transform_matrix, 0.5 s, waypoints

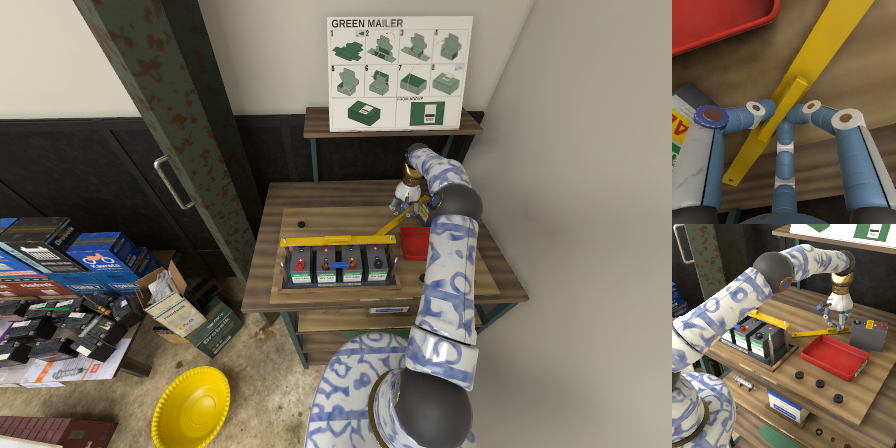R 669 -132 883, -1 0 -100, 76 65 -1, 9, tips 0 -17 144, 8 6 141, -8 6 141. Base. Camera 19 148 1549, 67 -2 -74, -4 -100 0
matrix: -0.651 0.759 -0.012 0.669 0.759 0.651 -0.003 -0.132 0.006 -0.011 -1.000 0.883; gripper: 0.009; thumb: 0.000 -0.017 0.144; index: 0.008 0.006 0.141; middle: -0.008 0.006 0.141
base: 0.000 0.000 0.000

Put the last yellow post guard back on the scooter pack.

matrix: -0.651 0.759 -0.011 0.669 0.759 0.651 -0.003 -0.132 0.005 -0.010 -1.000 0.892; gripper: 0.000; thumb: 0.000 -0.005 0.139; index: 0.003 -0.001 0.138; middle: -0.001 -0.001 0.138
